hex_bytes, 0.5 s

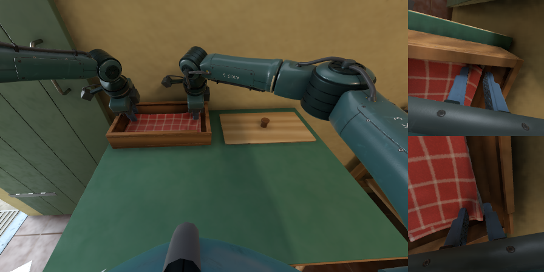R -31 342 502, -3 94 33, -8 -33 94, 25. L -250 342 490, -2 94 35, -8 -35 93, 25. Base. Head -5 42. Camera 380, 0 67 74, 100 0 0

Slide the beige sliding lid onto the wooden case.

78682561E87C8B5813C5D8217805BD87A809800C6A800800800800800
